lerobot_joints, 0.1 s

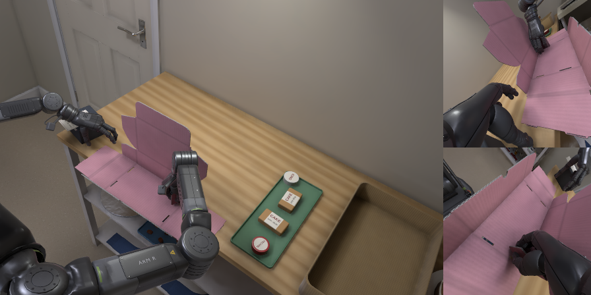R joints 72 27 -78 76 79 -72 -46, 528 -113 891, 14 -36 -92, 1 93 -37, 14, tips 21 56 117, 22 72 124, 1 97 123, -13 107 121, -27 103 103. L joints 54 58 -62 78 117 -45 -59, 538 292 906, 16 -23 -96, -56 78 -28, 89, tips 15 5 125, 24 -99 125, 6 -99 125, -10 -40 66, -21 -39 60. Torso joints 339. Base. Camera -51 -589 1893, 62 36 -70, 58 -81 9
{"right_j1.pos": 71.6, "right_j2.pos": 26.6, "right_j3.pos": -78.4, "right_j4.pos": 76.0, "right_j5.pos": 78.5, "right_j6.pos": -72.3, "right_j7.pos": -46.2, "right_grip.pos": 14, "right_thumb_x.pos": 21.1, "right_thumb_y.pos": 55.8, "right_thumb_z.pos": 116.7, "right_index_x.pos": 21.9, "right_index_y.pos": 72.0, "right_index_z.pos": 123.8, "right_middle_x.pos": 1.3, "right_middle_y.pos": 97.0, "right_middle_z.pos": 122.8, "right_ring_x.pos": -12.9, "right_ring_y.pos": 107.4, "right_ring_z.pos": 121.2, "right_little_x.pos": -27.5, "right_little_y.pos": 102.8, "right_little_z.pos": 103.1, "left_j1.pos": 53.8, "left_j2.pos": 57.8, "left_j3.pos": -62.1, "left_j4.pos": 77.9, "left_j5.pos": 116.5, "left_j6.pos": -44.7, "left_j7.pos": -59.1, "left_grip.pos": 93, "left_thumb_x.pos": 14.9, "left_thumb_y.pos": 5.2, "left_thumb_z.pos": 124.6, "left_index_x.pos": 23.9, "left_index_y.pos": -99.2, "left_index_z.pos": 125.0, "left_middle_x.pos": 6.3, "left_middle_y.pos": -99.2, "left_middle_z.pos": 124.9, "left_ring_x.pos": -10.2, "left_ring_y.pos": -40.1, "left_ring_z.pos": 65.8, "left_little_x.pos": -21.2, "left_little_y.pos": -39.1, "left_little_z.pos": 60.0, "t1.pos": 338.8, "forward.pos": 0.0, "left.pos": 0.0, "turn_left.pos": 0.0}

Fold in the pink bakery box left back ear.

{"right_j1.pos": 71.3, "right_j2.pos": 25.2, "right_j3.pos": -80.2, "right_j4.pos": 73.6, "right_j5.pos": 77.3, "right_j6.pos": -73.5, "right_j7.pos": -46.1, "right_grip.pos": 0, "right_thumb_x.pos": 19.9, "right_thumb_y.pos": 68.5, "right_thumb_z.pos": 108.4, "right_index_x.pos": 22.2, "right_index_y.pos": 62.7, "right_index_z.pos": 122.2, "right_middle_x.pos": 0.5, "right_middle_y.pos": 104.1, "right_middle_z.pos": 123.8, "right_ring_x.pos": -12.6, "right_ring_y.pos": 106.7, "right_ring_z.pos": 121.7, "right_little_x.pos": -27.9, "right_little_y.pos": 103.7, "right_little_z.pos": 102.5, "left_j1.pos": 56.4, "left_j2.pos": 51.3, "left_j3.pos": -62.3, "left_j4.pos": 70.4, "left_j5.pos": 114.6, "left_j6.pos": -46.5, "left_j7.pos": -59.5, "left_grip.pos": 93, "left_thumb_x.pos": 14.7, "left_thumb_y.pos": 5.5, "left_thumb_z.pos": 124.0, "left_index_x.pos": 23.8, "left_index_y.pos": -99.2, "left_index_z.pos": 125.0, "left_middle_x.pos": 6.1, "left_middle_y.pos": -99.5, "left_middle_z.pos": 124.8, "left_ring_x.pos": -10.3, "left_ring_y.pos": -40.1, "left_ring_z.pos": 65.7, "left_little_x.pos": -20.9, "left_little_y.pos": -39.1, "left_little_z.pos": 59.9, "t1.pos": 338.1, "forward.pos": 0.0, "left.pos": 0.1, "turn_left.pos": 0.0}
